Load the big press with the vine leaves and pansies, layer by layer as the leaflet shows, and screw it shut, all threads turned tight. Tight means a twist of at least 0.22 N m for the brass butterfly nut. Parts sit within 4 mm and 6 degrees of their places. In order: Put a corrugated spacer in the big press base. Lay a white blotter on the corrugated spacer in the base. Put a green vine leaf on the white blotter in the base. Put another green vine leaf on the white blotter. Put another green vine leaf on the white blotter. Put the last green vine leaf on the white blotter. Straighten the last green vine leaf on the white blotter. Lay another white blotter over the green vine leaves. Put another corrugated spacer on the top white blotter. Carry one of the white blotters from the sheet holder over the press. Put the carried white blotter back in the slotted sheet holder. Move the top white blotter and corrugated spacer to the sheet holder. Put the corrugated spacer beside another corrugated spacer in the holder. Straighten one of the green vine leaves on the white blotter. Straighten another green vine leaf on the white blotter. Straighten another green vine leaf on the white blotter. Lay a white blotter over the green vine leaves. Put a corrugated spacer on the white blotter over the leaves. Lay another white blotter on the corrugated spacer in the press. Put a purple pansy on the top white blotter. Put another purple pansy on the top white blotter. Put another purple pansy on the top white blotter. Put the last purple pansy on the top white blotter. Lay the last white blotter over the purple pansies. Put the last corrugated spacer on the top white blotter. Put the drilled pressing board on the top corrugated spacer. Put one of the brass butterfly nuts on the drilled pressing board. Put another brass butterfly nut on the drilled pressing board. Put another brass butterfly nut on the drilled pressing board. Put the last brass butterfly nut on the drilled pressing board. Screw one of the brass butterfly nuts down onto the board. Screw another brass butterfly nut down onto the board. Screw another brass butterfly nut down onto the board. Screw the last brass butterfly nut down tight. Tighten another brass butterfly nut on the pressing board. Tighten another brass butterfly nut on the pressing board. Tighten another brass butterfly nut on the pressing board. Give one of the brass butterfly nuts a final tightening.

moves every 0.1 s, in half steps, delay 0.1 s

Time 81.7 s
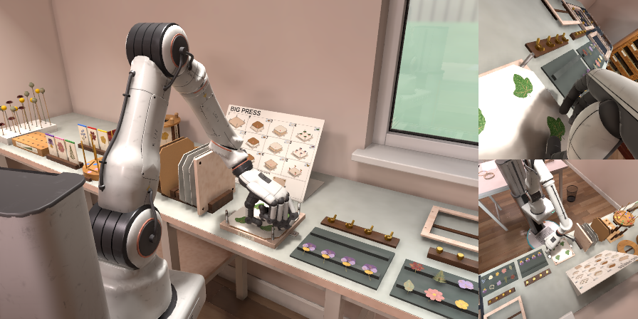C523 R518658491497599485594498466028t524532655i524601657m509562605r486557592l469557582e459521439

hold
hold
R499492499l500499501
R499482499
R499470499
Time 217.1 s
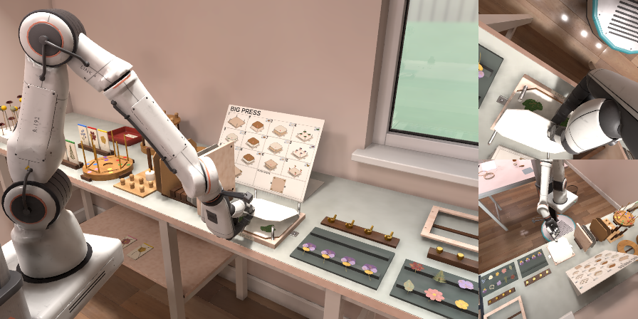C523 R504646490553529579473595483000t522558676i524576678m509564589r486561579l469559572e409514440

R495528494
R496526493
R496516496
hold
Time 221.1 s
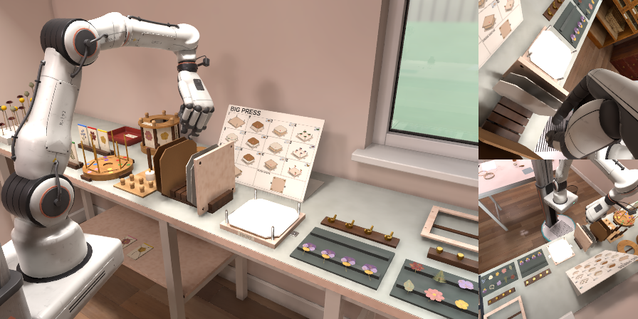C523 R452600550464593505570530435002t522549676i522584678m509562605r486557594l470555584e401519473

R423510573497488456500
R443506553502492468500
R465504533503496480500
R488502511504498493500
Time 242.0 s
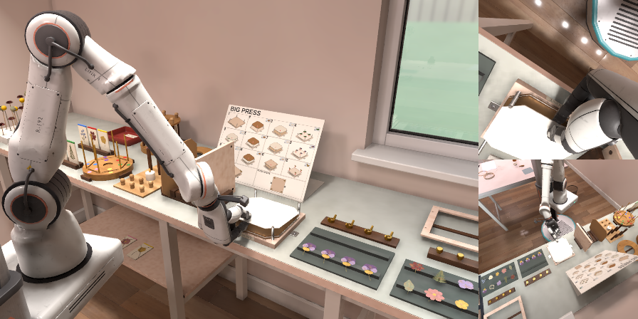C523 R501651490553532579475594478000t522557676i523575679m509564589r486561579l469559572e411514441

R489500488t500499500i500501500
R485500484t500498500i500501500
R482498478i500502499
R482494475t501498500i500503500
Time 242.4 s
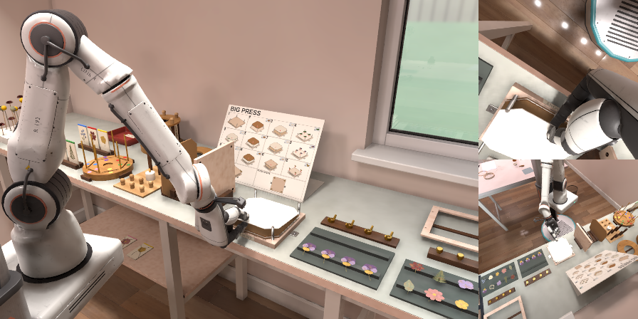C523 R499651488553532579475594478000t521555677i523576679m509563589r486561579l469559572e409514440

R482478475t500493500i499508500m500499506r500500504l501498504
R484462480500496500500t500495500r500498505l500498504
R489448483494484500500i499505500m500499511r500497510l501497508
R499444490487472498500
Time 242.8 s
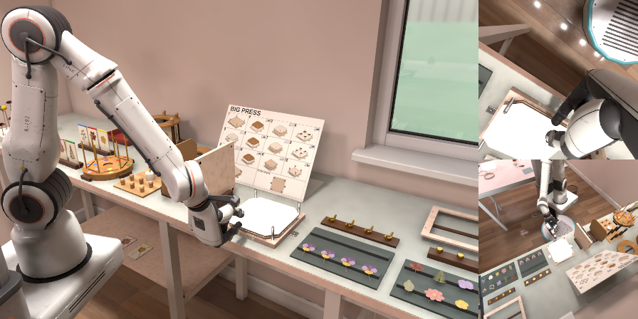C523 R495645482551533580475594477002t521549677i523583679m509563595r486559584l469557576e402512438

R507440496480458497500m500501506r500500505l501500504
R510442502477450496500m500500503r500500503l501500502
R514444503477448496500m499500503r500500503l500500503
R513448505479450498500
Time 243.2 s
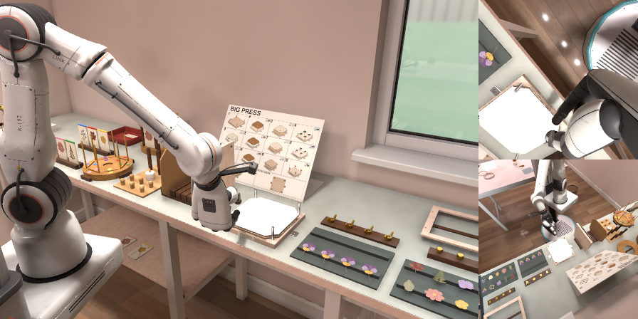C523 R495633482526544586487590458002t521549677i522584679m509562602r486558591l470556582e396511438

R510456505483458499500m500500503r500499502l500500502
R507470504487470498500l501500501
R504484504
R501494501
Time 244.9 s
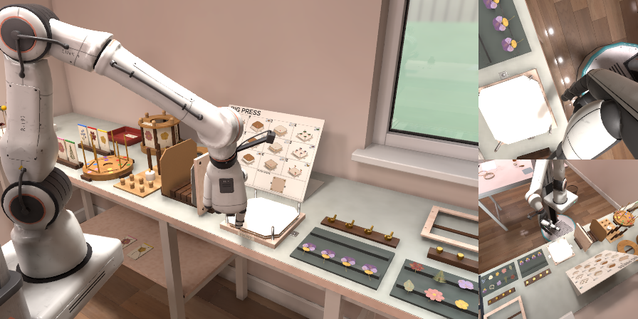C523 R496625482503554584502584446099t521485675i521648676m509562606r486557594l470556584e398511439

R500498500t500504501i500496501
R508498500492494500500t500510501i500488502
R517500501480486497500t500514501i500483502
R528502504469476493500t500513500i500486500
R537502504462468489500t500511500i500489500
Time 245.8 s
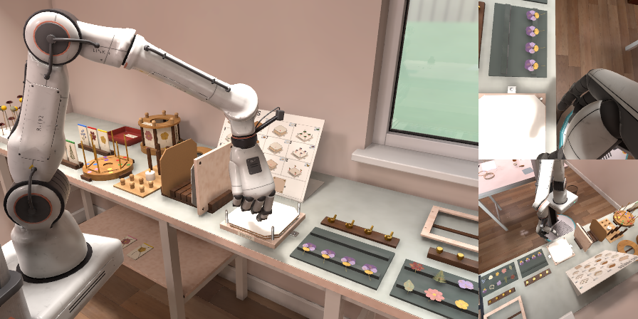C523 R508629481486586549540550423057t522512677i521618678m509562606r486557594l470556584e408514444

R546528509451438469500t500509495i501488484
R537534507457440469500t500509489i502488480
R527534505466446472500t501510483i502491486
R518530505475454477500t500504490i501496494
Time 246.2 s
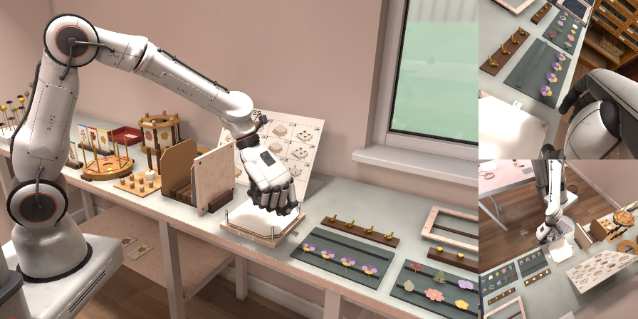C523 R518634481491598515576517437038t522524672i523603663m509562606r486557594l470556584e412516451

R511522503484464482500t500504491
R506516500489476488500t500502497i500499500
R500508500495488494500t500505498i500495499m500500498r500500499l500500499
Rt501501498i500499500m500499500r500501500l500500501
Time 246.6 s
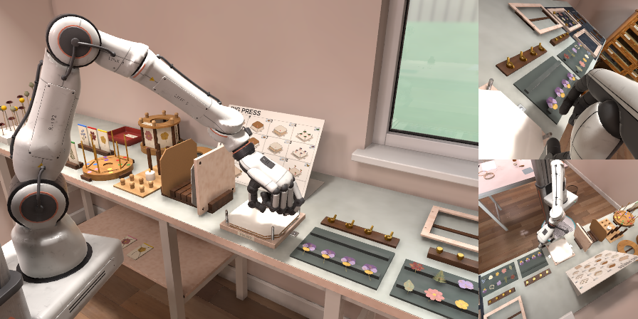C523 R522640481501600499592498460028t522531658i524599656m509562606r486557594l470556584e412516452

Rt500501499i500499500l500500501
R499500499501500499500t501502497i500503501m500500501r500500501
Ri500502500
hold
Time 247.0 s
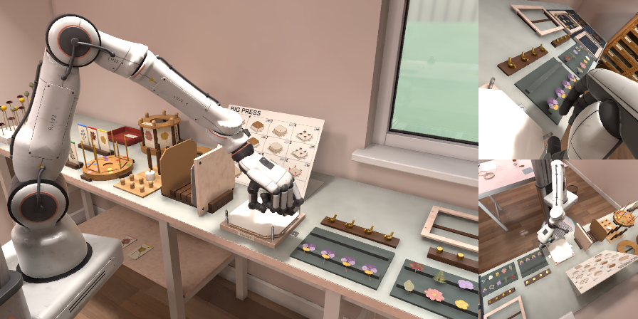C523 R522640481502600499592498461025t523533656i524598657m509562606r486557594l470556585e412516452

hold
hold
R499498499
hold
R499498499
R499498499
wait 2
B499497500
B497489500
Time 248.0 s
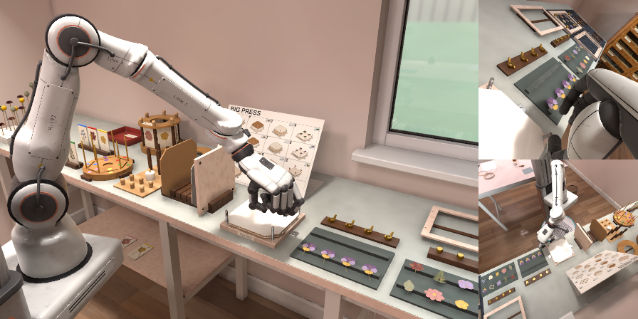C523 R522640481502600499592498461024t523535655i524599656m509562606r486557594l470556585e412516452

B494477500
B490466500
B487456499
B485448499
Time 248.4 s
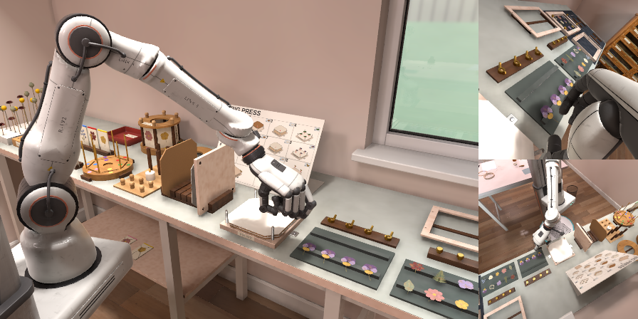C523 R529640477503600499592497461024t523535655i524599656m509562606r486557594l470556585e420516447

B483442499
B482439500
B482439499
B483440499
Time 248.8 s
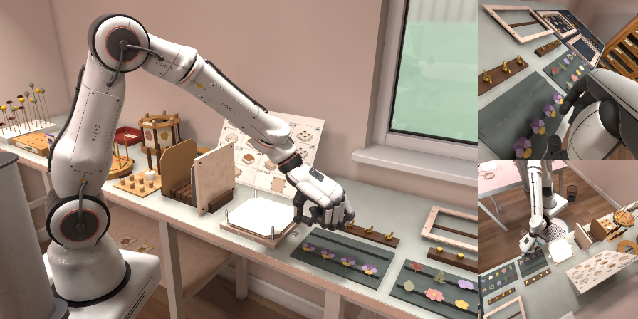C523 R554640461502600499592498461024t523535655i524599656m509562606r486557594l470556585e441516433

B484443499
B485449500
B487457500
B491468500
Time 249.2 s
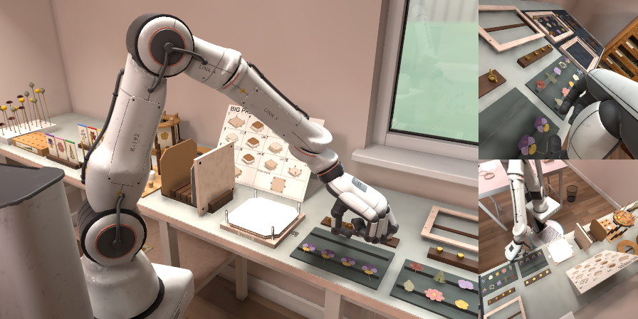C523 R573640448502600499592498460024t523535655i524599656m509562606r486557594l470556585e463516420

B494479499
B497490499
hold
hold
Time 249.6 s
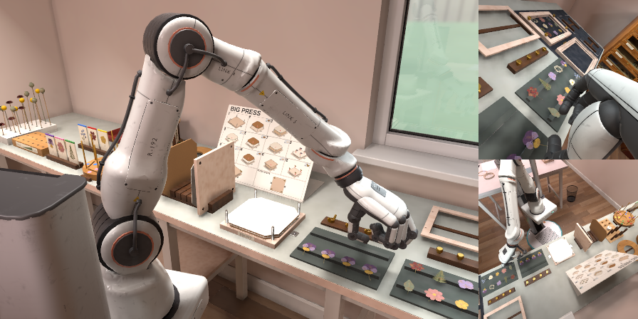C523 R582640442502600499592498460024t523535655i524599656m509562606r486557594l470556585e472516414

hold
hold
hold
hold
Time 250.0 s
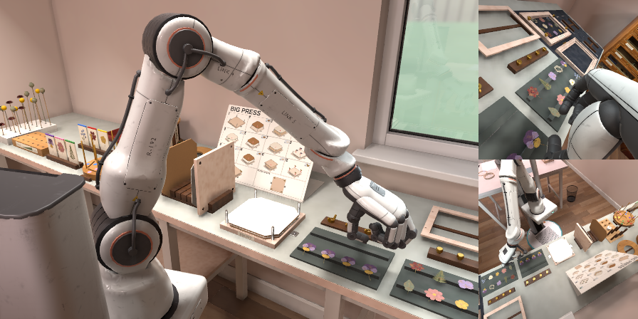C523 R582640443502600499592498460024t523535655i524599656m509562606r486557594l470556585e472516414

R497516503
R497532506500502500500
R494542508
R494542508500502497500
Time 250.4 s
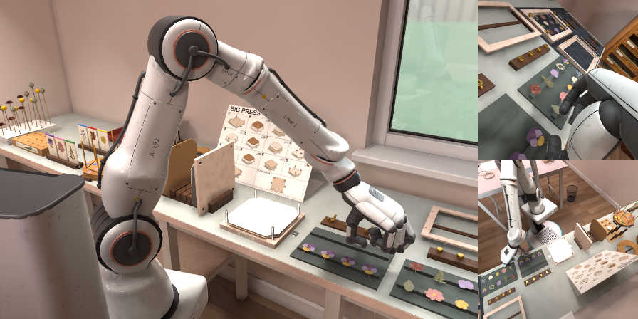C523 R582644443502600499591498460024t523535655i524599656m509562606r486557594l470556585e474517415

R494546508500504497500
R496544507
R496542507
R496538504501502499500
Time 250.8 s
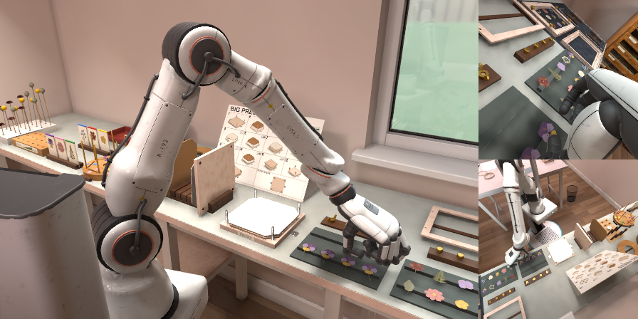C523 R581655445503600499591497458024t523535655i524599656m509562606r486557594l470556585e479520419

R497530503
R499520501
R497508500
hold
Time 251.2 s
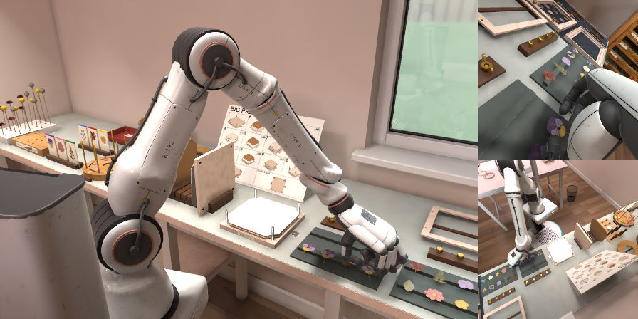C523 R581661446503600500590497457024t523535655i524599656m509562606r486557594l470556585e483522421

hold
hold
Rt501505500i501495500
hold
Ri500495500
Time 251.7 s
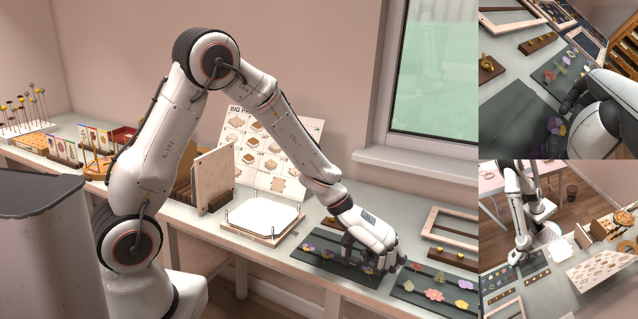C523 R580661446503600500590497457021t524537655i524597656m509562606r486557594l470556585e483522421

Rt500502500i500495500
Rt500502500i500495500
Ri501495500
Rt500503500i500495500
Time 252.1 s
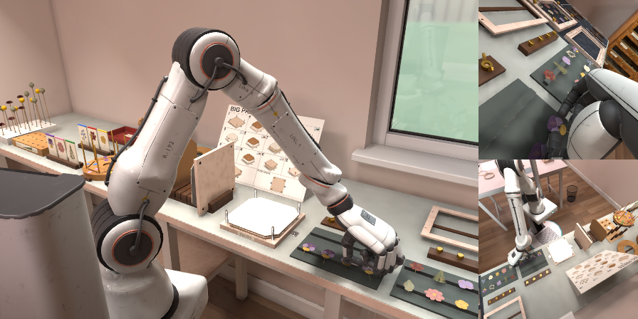C523 R580661446503600500590497457015t524540655i524591656m509562606r486557594l470556585e483522421

Rt500503500i500495500
Rt500503500i500495500
Rt500504500i501495500
Rt500504500i501495500
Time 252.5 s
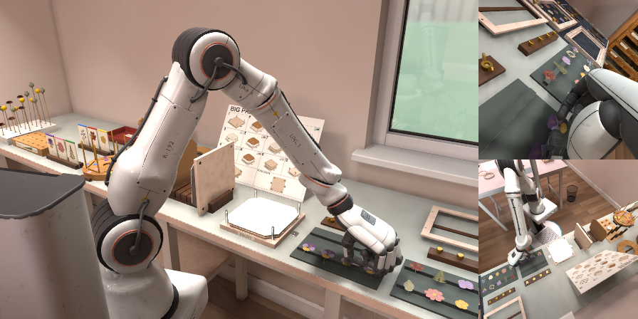C523 R580661446503600500590497457008t524544655i525585657m509562605r486557594l470556585e483522421

Rt500504500i501495500
Rt500504500i500495500
Rt500504500i500495500
Rt500504500i500495500
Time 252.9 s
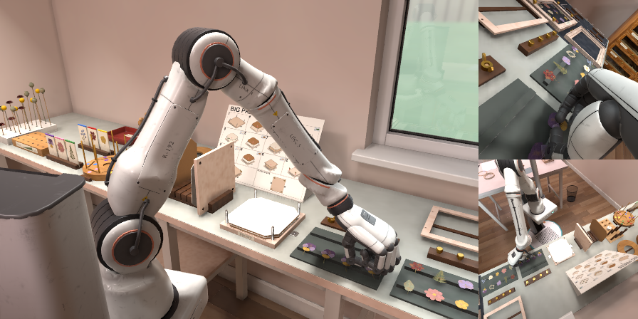C523 R580661446503600500590497457000t524549655i526579657m509562605r486557594l470556585e483522421

Rt500505500i501495500
Rt500505500
Rt500505500
Rt500505499
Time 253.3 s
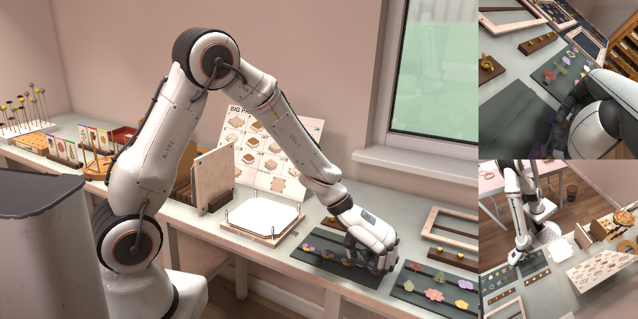C523 R580661446503600500590497457000t524554655i527574657m509562605r486557594l470556585e483522421

Rt500501499
Rt500502498i500498499m500500498r500500498l501500498
Rm500500496r500500496l501500496
Rm500500495r500500496
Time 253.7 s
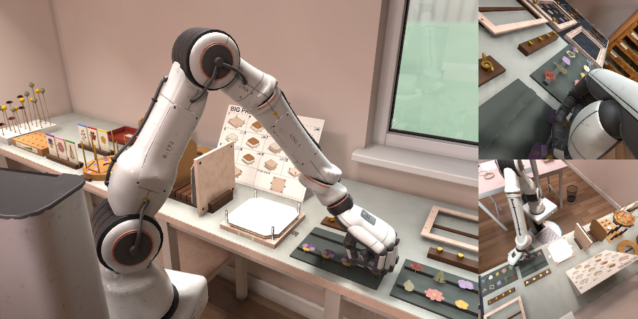C523 R580661446503600500590497457000t524555655i527574657m509562605r486557594l470556585e483522421

R500498500m500500496r500501496l500501497
R500496500m500500497l500501498
R499492499r500501498l500501498
R496482501
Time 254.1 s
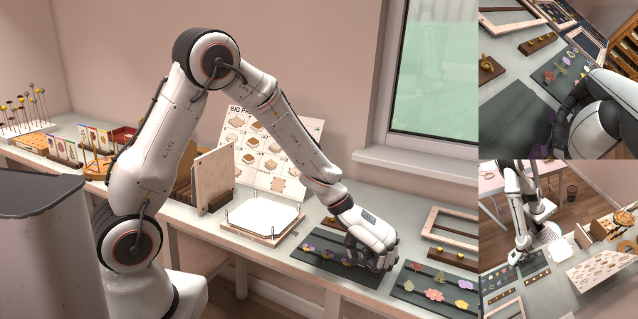C523 R581661446503600500590497457000t524556655i527574657m509562599r486558589l470557580e483522421

R493466504
R484448521500502500500r499500499
R467436547499504501500
R452442572499506501500m499500499
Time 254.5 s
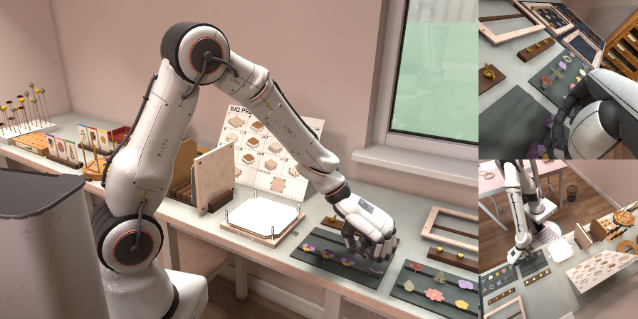C523 R578652449504600500590497456000t524556655i527574657m509562599r486558588l470557579e479520420

R439456590499506501500
R432472600499506501500m500500499
R429480605500506503500
R429484605500506503500
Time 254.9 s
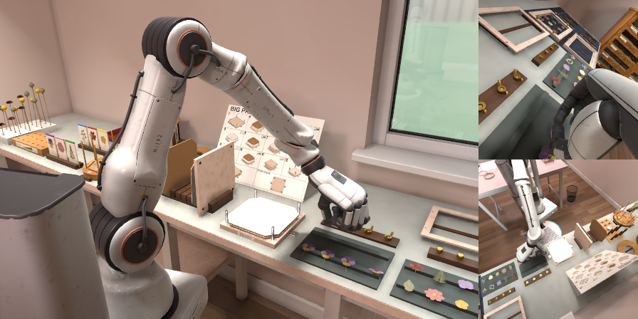C523 R567644466504600499588496452000t524556655i527574657m509562598r486558587l469557579e471518424

R429486605500506503500
R427490604501508504500
R430496604501508504500
R432504603500506503500
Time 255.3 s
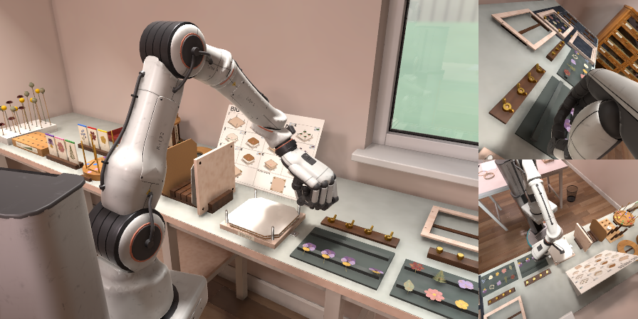C523 R549641491503600498584496446000t524556655i527574657m509562598r486558587l469557579e467520433

R435514597501504501500
R445516579501504501500
R459514558503504503500
R475508535
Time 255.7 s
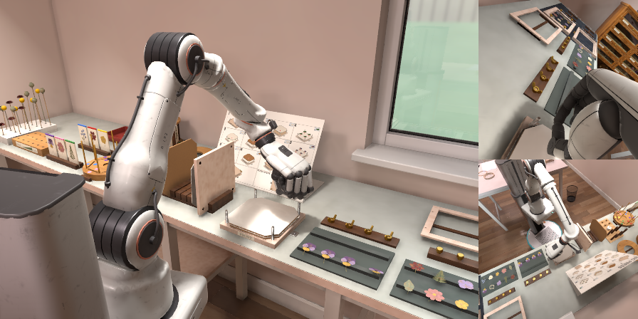C523 R537643508503600497582496443000t524556655i527574657m509562598r486558587l469557579e466526445

R490504512
R499500501501500501500
hold
hold
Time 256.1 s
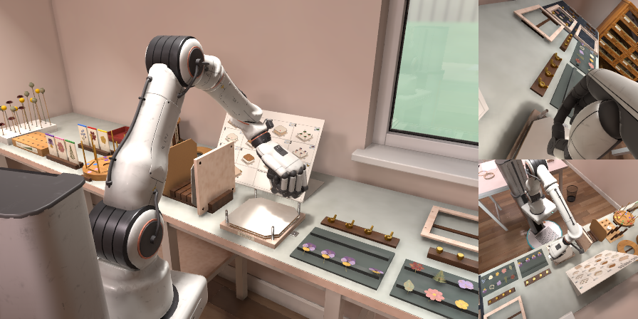C523 R534645513502600498582497442000t524556655i527574657m509562598r486558587l469557579e465527448

R512490481t500500499i500501499m500500501
R525484460t500492500i499511500m499500503r500500503l501499502
R542484436t499483502i497519500r500499504l500500502
R556490417t499480501i497519500m500500503r500498504l500500502
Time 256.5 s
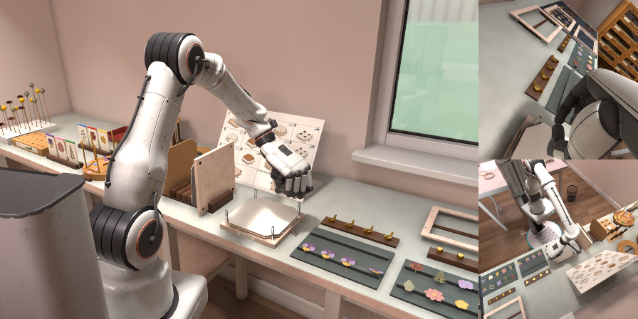C523 R538643508502600499582497443000t524552654i526580656m509562600r486557589l470556580e466526445

R564496404i498515500m500500503r500500503l500500502
R568498397m500500503r500500503l500500502
R568500397m500500504r500501502
R567500399l501499502
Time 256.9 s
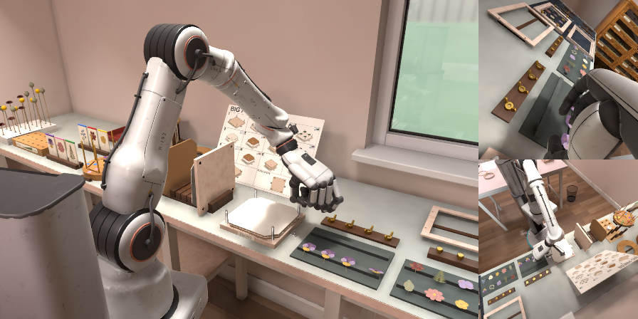C523 R553642487501600499582498443024t523535655i524598657m509562604r486557593l469557583e469521435

R567502399
R568500397
R568504397
R565510400
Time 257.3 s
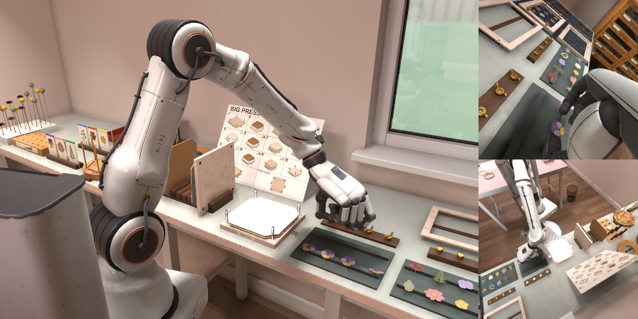C523 R568643465501600499582499443025t523534655i524599657m509562606r486557594l470556584e472519426

R561526410
R552542424
R537546443
R524534464
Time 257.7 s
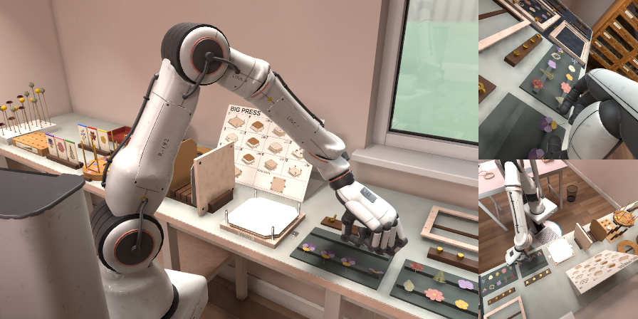C523 R580648449501600499582499443025t523534655i524599657m509562606r486557594l470556584e479520421

R509518483
R502504496
hold
hold
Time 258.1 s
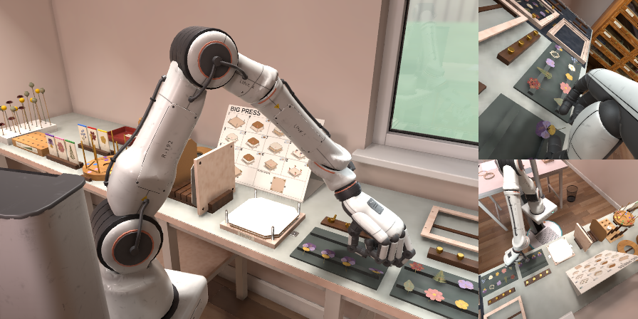C523 R583653444502600499582498443025t523534655i524599657m509562606r486557594l470556584e482522421

hold
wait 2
R499500501
hold
R497498500
